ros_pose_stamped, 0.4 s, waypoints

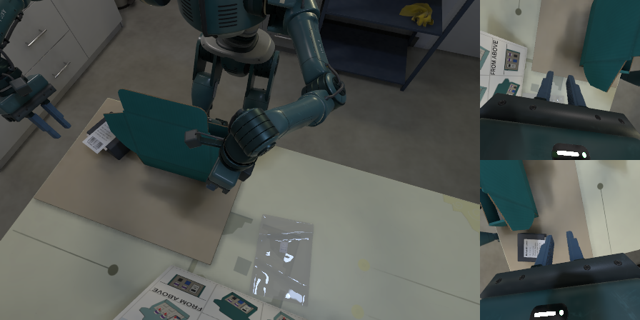R 591 -213 274, 13 38 -92, 99 -2 13, 26. L 587 205 272, 11 -37 -92, -99 1 -12, 27. Base. Camera 788 341 810, -43 -16 -89, -34 94 -1
right_pose: {position: {x: 0.5910, y: -0.2127, z: 0.2735}, orientation: {x: -0.688, y: -0.695, z: -0.185, w: 0.090}}
right_gripper: {position: 0.0258}
left_pose: {position: {x: 0.5874, y: 0.2048, z: 0.2723}, orientation: {x: 0.682, y: -0.704, z: 0.175, w: 0.091}}
left_gripper: {position: 0.0266}
base: {forward: 0.0000, left: 0.0000, turn_left: 0.000}

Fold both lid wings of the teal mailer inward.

right_pose: {position: {x: 0.5897, y: -0.2128, z: 0.2746}, orientation: {x: -0.688, y: -0.695, z: -0.186, w: 0.089}}
left_pose: {position: {x: 0.5858, y: 0.2050, z: 0.2734}, orientation: {x: 0.682, y: -0.704, z: 0.176, w: 0.090}}
base: {forward: -0.0851, left: -0.0107, turn_left: 0.057}
